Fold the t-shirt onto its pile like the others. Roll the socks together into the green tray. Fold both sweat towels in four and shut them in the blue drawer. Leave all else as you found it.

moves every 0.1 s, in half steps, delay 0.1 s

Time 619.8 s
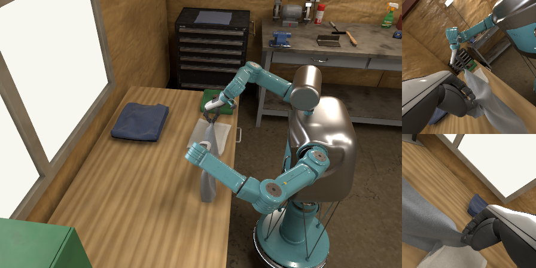C540 R514735558500600501401500516000t516540624i520555625m505555625e568701620 L505728479503598521488521403000t516458623i521442626m503447624e556707415

hold
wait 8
L496500501498500501500
R502498499500502500500 L492498501
R504496499500506500500 L484496501498498501500
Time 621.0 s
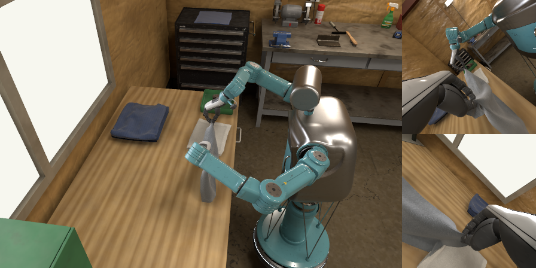C540 R514735558500600501401500516000t516540624i520555625m505555625e568701620 L505728479503598521488521403000t516458623i521442626m503447624e556707415

R506494498500510500500 L477494502
R508494497500512500500 L472492504498496501500
R508494497500512500500 L465490504496496501500
R509492497500512500500 L463490504496494499500
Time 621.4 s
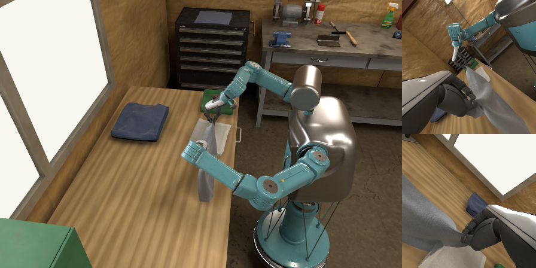C540 R515734558500600501403500523000t516540624i520555625m505555625e567699619 L500727480502598520489520403000t516458623i521442626m503447624e554706418

R508492497500514500500 L463490502496494499500
R508492497500514500500 L465490502496494501500
R508492497500514500500 L465490502496496501500
R509492497500512500500e500482489 L465490504496496501500
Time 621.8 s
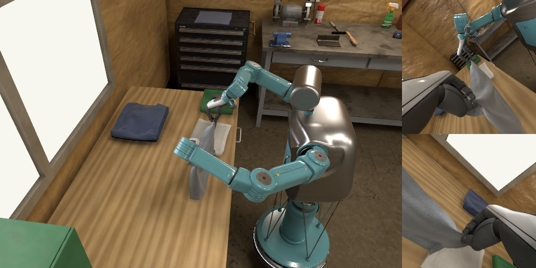C540 R517733557500600501405500532000t515540624i520555625m505555625e567698617 L492725480502599517493517402000t516458623i521442626m503447624e549704425

R508492497500512500500e504478492 L465490504496496501500
R508492497500512500500e504476492 L467490503496496501500
R508494497500510500500e506476492 L471492502496496501500
R504496499500508500500e504482492 L479496501
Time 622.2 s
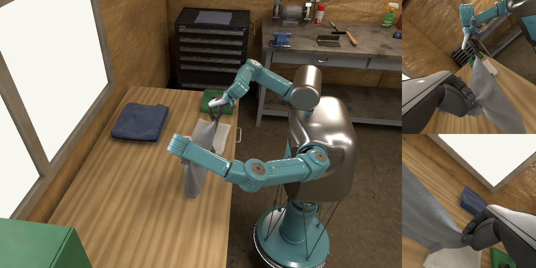C540 R518731557500600500408500540000t515540624i520555625m505555625e567694615 L485723481501599515496515401000t516458623i521442626m503447624e545701434

R502498499e505484496 L488496502498498501500
R502498499500502500500
L500498500
hold
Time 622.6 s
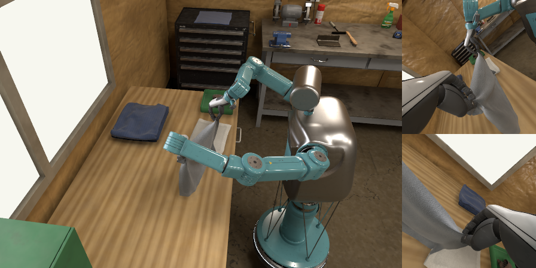C540 R519731557500600500410500544000t515540624i520555625m505555625e568690614 L482722481500599513497513401000t516458623i521442626m503447624e543699439

hold
hold
hold
hold
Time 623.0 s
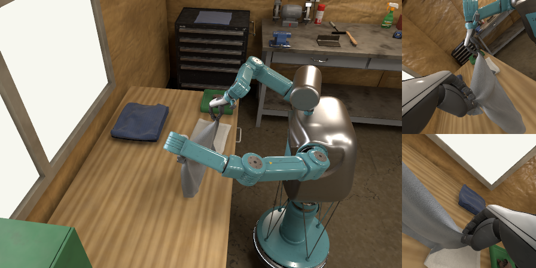C540 R519731557500600500410500544000t515540624i520555625m505555625e568690614 L482722481500599513497513401000t516458623i521442626m503447624e543700439

hold
hold
hold
hold
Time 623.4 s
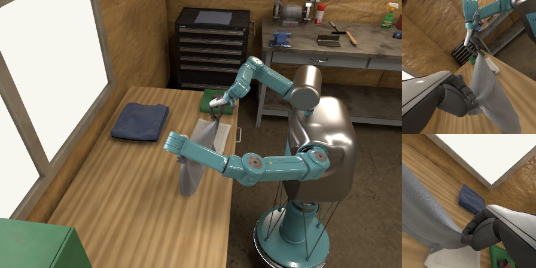C540 R519731557500600500410500544000t515540624i520555625m505555625e568690614 L482722481500599513497513401000t516458623i521442626m503447624e543700439

hold
hold
hold
hold
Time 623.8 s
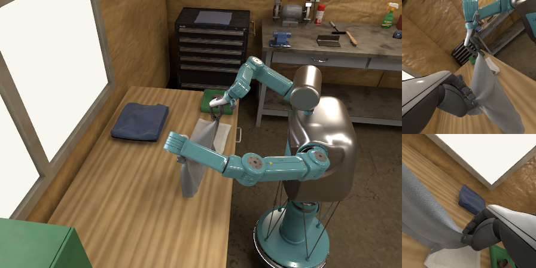C540 R519731557500600500410500544000t515540624i520555625m505555625e568690614 L482722481500599513497513401000t516458623i521442626m503447624e543700439

hold
hold
hold
hold
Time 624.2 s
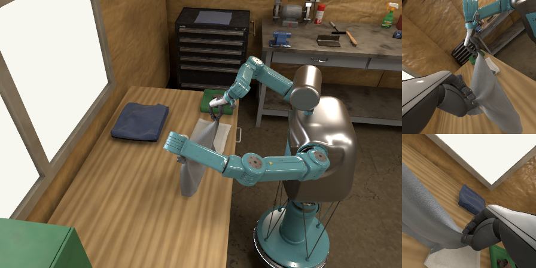C540 R519731557500600500410500544000t515540624i520555625m505555625e568690614 L482722481500599513497513401000t516458623i521442626m503447624e543700439

hold
hold
hold
hold
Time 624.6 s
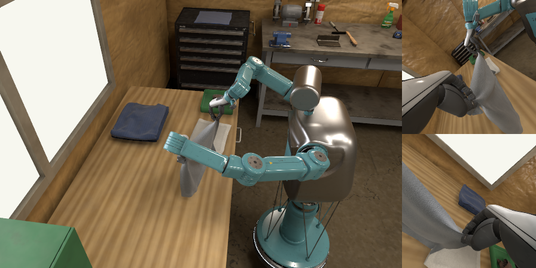C540 R519731557500600500410500544000t515540624i520555625m505555625e568690614 L482722481500599513497513401000t516458623i521442626m503447624e543700439

hold
hold
hold
E508501
E528504
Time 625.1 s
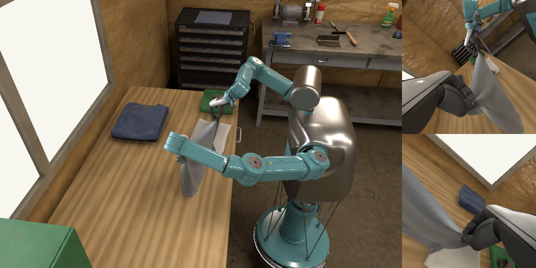C540 R519731557500600500410500544000t515540624i520555625m505555625e568690614 L482722481500599513497513401000t516458623i521442626m503447624e543700439

E557509
E589515
E617520
E639523
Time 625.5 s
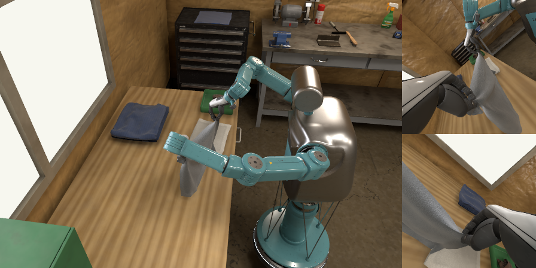C540 R519731557500600500410500544000t515540624i520555625m505555625e568690614 L482722481500599513497513401000t516458623i521442626m503447624e543700439

E654526
E660527
E658526
E648524
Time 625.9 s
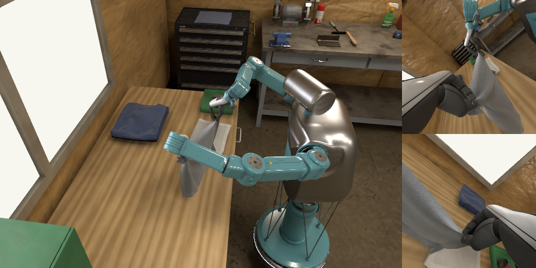C540 R519731557500600500410500544000t515540624i520555625m505555625e568690614 L482722481500599513497513401000t516458623i521442626m503447624e543700439

E630521
E604518
E573513
hold
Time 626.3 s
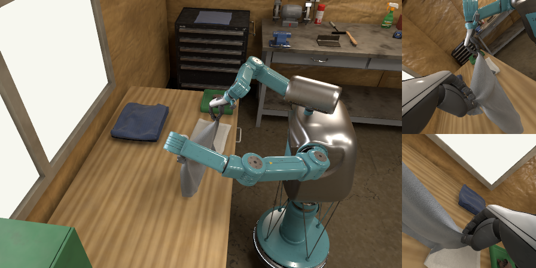C540 R519731557500600500410500544000t515540624i520555625m505555625e568690614 L482722481500599513497513401000t516458623i521442626m503447624e543700439

hold
hold
hold
hold
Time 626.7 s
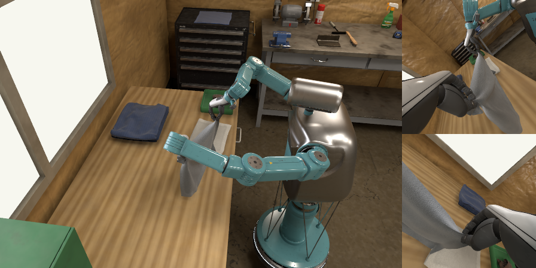C540 R519731557500600500410500544000t515540624i520555625m505555625e568690614 L482722481500599513497513401000t516458623i521442626m503447624e543700439

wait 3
E497499
E482496
E454492
E421486
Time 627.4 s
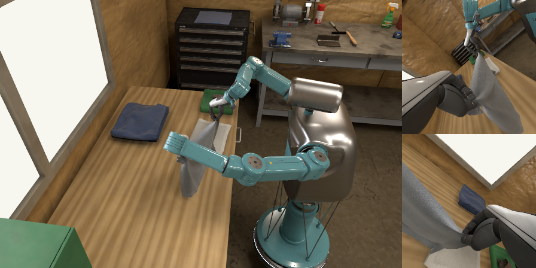C540 R519731557500600500410500544000t515540624i520555625m505555625e568690614 L482722481500599513497513401000t516458623i521442626m503447624e543700439

E390481
E366477
E352474
E348474
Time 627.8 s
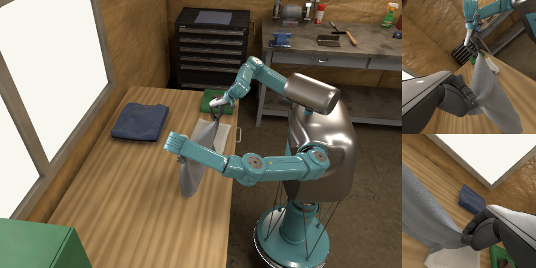C540 R519731557500600500410500544000t515540624i520555625m505555625e568690614 L482722481500599513497513401000t516458623i521442626m503447624e543700439

E354475
E371478
E398482
E432488
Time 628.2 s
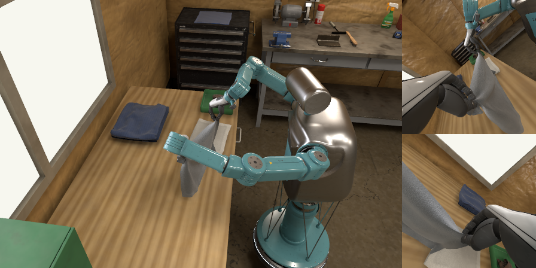C540 R519731557500600500410500544000t515540624i520555625m505555625e568690614 L482722481500599513497513401000t516458623i521442626m503447624e543700439

hold
hold
hold
hold
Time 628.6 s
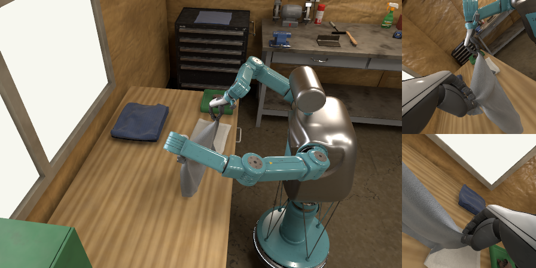C540 R519731557500600500410500544000t515540624i520555625m505555625e568690614 L482722481500599513497513401000t516458623i521442626m503447624e543700439

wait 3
B500502498
B501508491
R500500500 B502518480
B503528470
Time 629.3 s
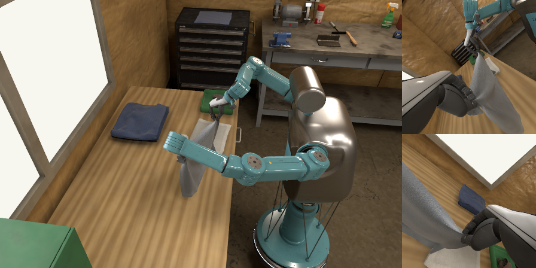C540 R519731557500600500411500545000t515540624i520555625m505555625e569690613 L482722482500599513496513401000t516458623i521442626m503447624e542700439

B504537460
B506545452
B507552444
B508558438
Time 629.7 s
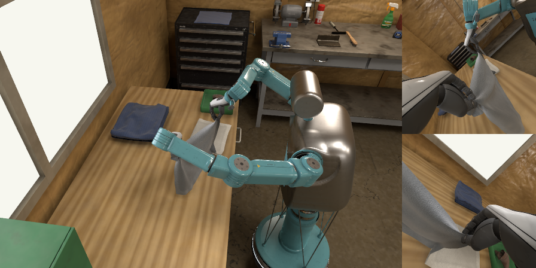C540 R520731557500600500416500555000t515540624i520555625m505555625e575691607 L474722486502599513485513402000t516458623i521442626m503447624e529700437

B509562433
B510565429
B511567427
B511568426
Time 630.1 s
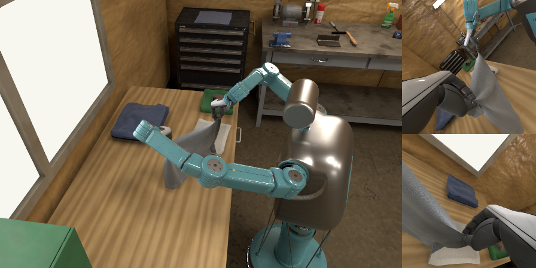C540 R521731555500600500429500570000t515540624i520555625m505555625e585691594 L461722496504599513466513407000t516458623i521442626m503447624e506699436

B511567427
B510565429
B509561433
B508556439
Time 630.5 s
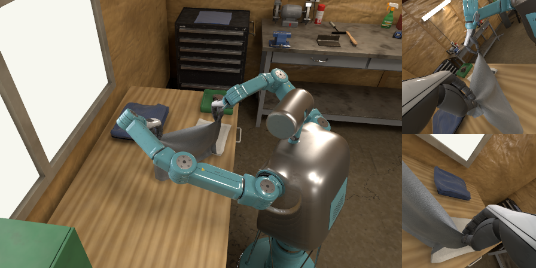C540 R521731554500600500446500584000t514540624i520555625m505555625e592691578 L450722509507599511446513417000t517458623i521442626m503447624e480699442

B507551446
B506544453
B504535461
Lm502510495 B503526471
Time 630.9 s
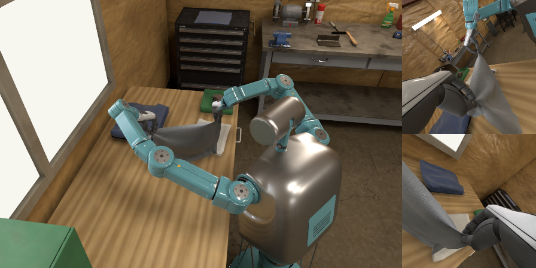C540 R521731553500600500461500592000t514540624i520555625m505555625e595691564 L443722521509599510433513427000t517458623i521442626m503447624e462699449

B502517481
B501508492
hold
hold
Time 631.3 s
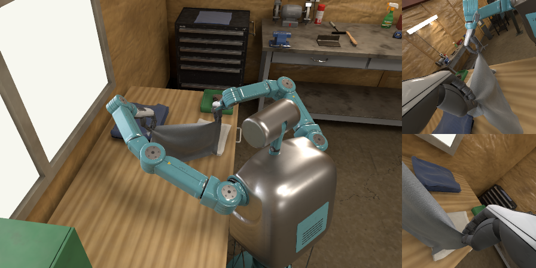C540 R521731553500600500467500594000t514540624i520555625m505555625e596691559 L441722526510599509428513432000t517458623i521442626m504447624e455699453

hold
hold
hold
hold
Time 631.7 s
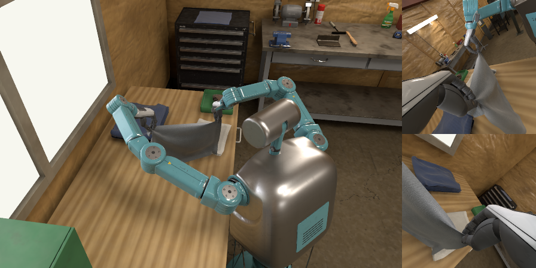C540 R521731553500600500467500594000t514540624i520555625m505555625e596691560 L442722526510599509428513431000t517458623i521442626m504447624e456700453

hold
hold
hold
hold
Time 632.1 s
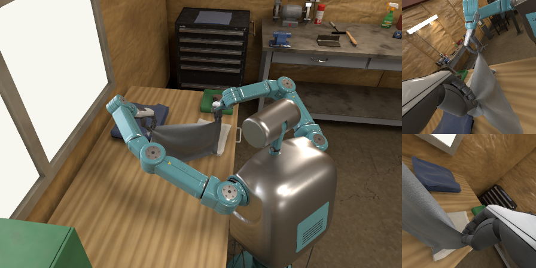C540 R521731553500600500467500594000t514540624i520555625m505555625e596691560 L441722526510599509428513431000t517458623i521442626m504447624e455700453

hold
hold
hold
hold
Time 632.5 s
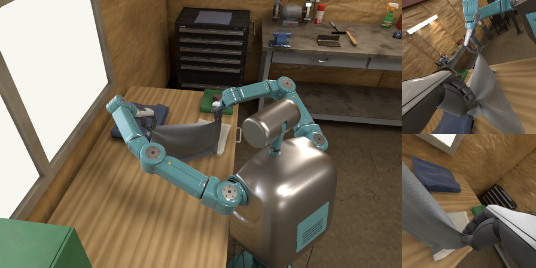C540 R521731553500600500467500594000t514540624i520555625m505555625e596691560 L441722526510599509428513431000t517458623i521442626m504447624e455700453

hold
hold
hold
hold
hold
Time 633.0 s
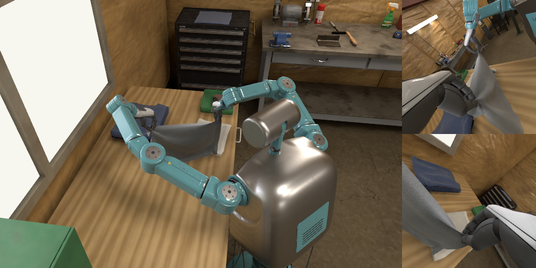C540 R521731553500600500467500594000t514540624i520555625m505555625e596691560 L441722526510599509428513431000t517458623i521442626m504447624e455700453

hold
hold
hold
hold
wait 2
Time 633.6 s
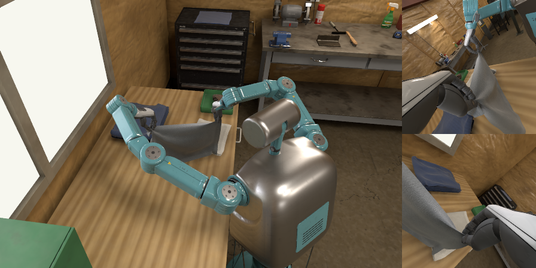C540 R521731553500600500467500594000t514540624i520555625m505555625e596691560 L441722526510599509428513431000t517458623i521442626m504447624e455700453

hold
hold
hold
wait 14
R500502500 L500504500
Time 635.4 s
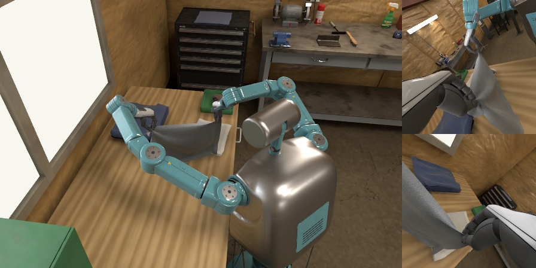C540 R521731553500600500467500594000t514540624i520555625m505555625e596691560 L441722526510599509428513431000t517458623i521442626m504447624e455700453

R501504498 L501512498
R501508496500498500500 L502522494499502502500
R504512493 L505526491
R505512488498498499500 L508522485499504502500
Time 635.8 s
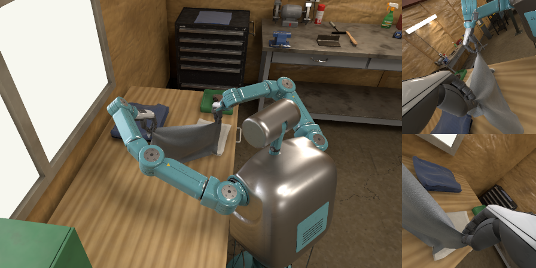C540 R521732553500600500466500594000t514540624i520555625m505555625e596691560 L442725525509599509428512432000t517458623i521442626m504447624e454701451

R507508482496500499500 L510514477499506502500
R508506475496500499500 L512508465499508502500
R511504470494500498500e502484494 L516506458499510502500
R512504465494500498500e502472489 L517504454497512500500
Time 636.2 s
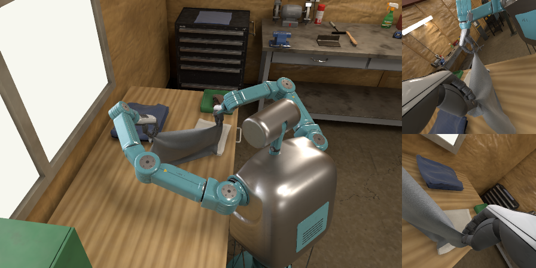C540 R523734548501600498466502594000t514540624i520554625m505555625e596692560 L444728519508599508425511435000t517458623i521442626m504447624e451703445

R513504464493500496500 L518504452497512500500
R515506465493500496500 L517506454499512502500
R512510468491500498500 L516510458499512502500
R511514470493500499500 L513512464499512502500
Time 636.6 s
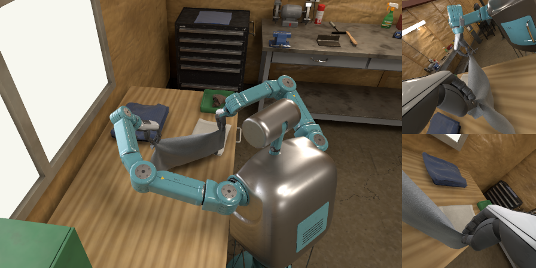C540 R526735541503600493466508594000t514540624i520554625m505555625e596688558 L448729509507600506419509442000t517458623i521442626m504447624e449705435

R511520470494500498500 L512518468499510502500e495506469
R511528470494500498500 L511526470497510503500e497504470
R509534471493500496500 L511532470499512502500
R510536474493500496500 L511536472497512500500
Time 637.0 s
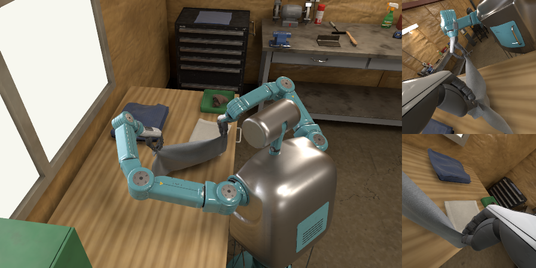C540 R528740534504599488466512593000t514540624i520554625m505555625e595690559 L450734502506600504415507448000t517458623i521442626m504448624e448707428

R508540475494500498500 L510538474497510500500
R508540478494500498500 L508536475497508503500
R508538478494500498500 L507536477499508504500
R507538480493500499500 L508536478499510504500
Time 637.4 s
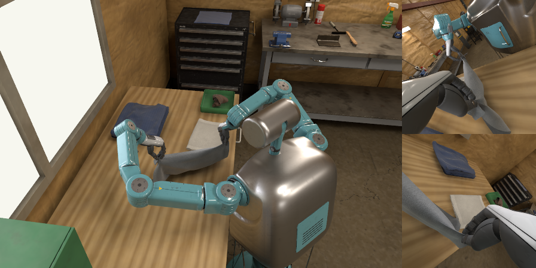C540 R530748529506599484466517593000t514540624i520554625m505555625e592694560 L452742497505600503411505454000t517458623i521442626m504448624e447710423

R506540481493500499500e495516503 L509536481499508502500
R507540482493500496500 L507536482497508503500
R506540484493500496500 L507538482497508503500
R506536487494500498500 L506534484499506504500
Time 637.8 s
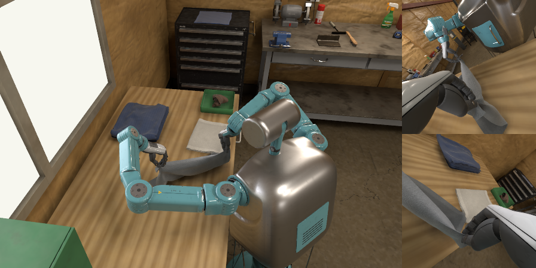C540 R531756525508597479466522592000t514540624i520554625m505555625e591698560 L454749493502600501409502460000t517458623i521442626m504448624e447713419

R504532490496500499500 L506530487497504503500
R504524493496500499500 L502522491499504502500
R501516496 L501514496
hold
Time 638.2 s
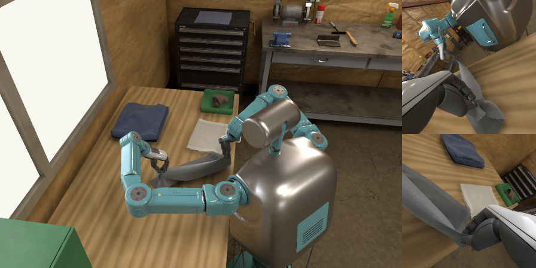C540 R532762523509597476467526591000t514540624i520554625m505555625e590702561 L455755490501600500407501463000t517458623i521442626m504448624e447715417

L501502498499500502500
hold
hold
hold
hold
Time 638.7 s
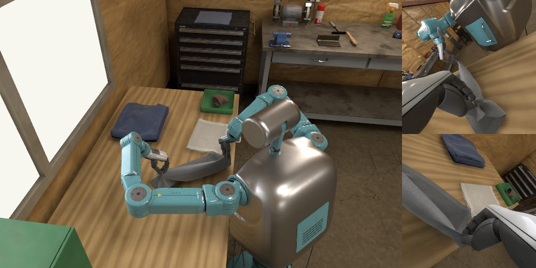C540 R532763523509597476467526591000t514540624i520554625m505555625e590702561 L455756490500600500407500463000t517458623i521442626m504448624e447716417

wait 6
R503500500 L504500495
R503500500500498500500 L511502488500498500500
R504502501500494500500 L517504478500494500500e504496469
R506502502500490500500 L523504470500490500500
R506502505500488500500 L528506468501490498500
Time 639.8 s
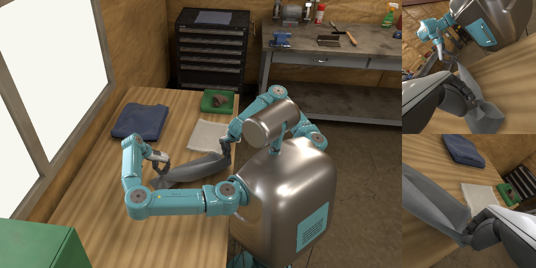C540 R533763523509597476465526590000t514540624i520554625m505555625e590702561 L457756488500600500408500461000t517458623i521442626m504448624e447715413

R506504508500490500500 L525508471501490498500
R504504511500490500500 L517508480500492500500
R502504513500492500500 L509508489500494500500
R499506520500492500500 L502510504500494500500
